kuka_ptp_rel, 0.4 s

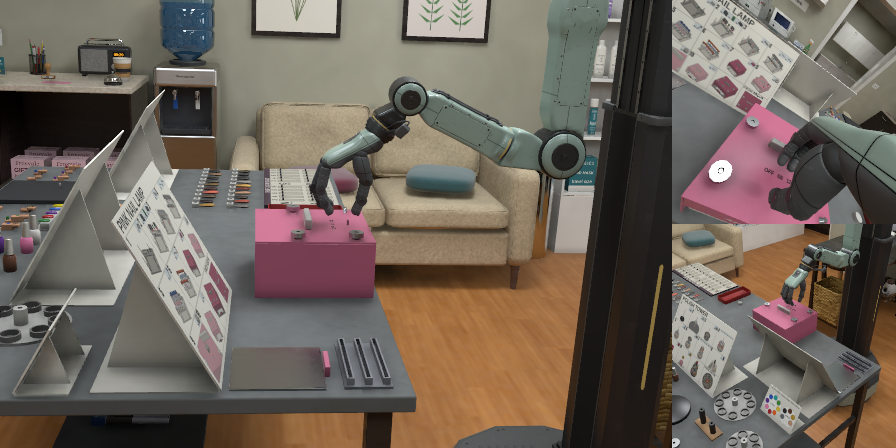R joints -2 -6 121 -5 -79 9, 526 17 160, 0 2 -100, 99 -13 -1, 36, tips 18 29 148, 27 83 149, 5 85 150, -16 85 145. Torso joints 733. Base. Camera 698 1608 577, -10 -96 -27, -100 9 4

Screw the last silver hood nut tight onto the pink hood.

PTP_REL {A1 17.94, A2 4.91, A3 -6.13, A4 16.27, A5 -0.73, A6 -23.14}
GRIP(37.7)
SET_thumb({thumb_x 1.3, thumb_y -0.3, thumb_z 0.3})
SET_index({index_x 0.0, index_y 0.8, index_z 1.0})
SET_base({forward -0.1, left 0.0, turn_left 0.05})
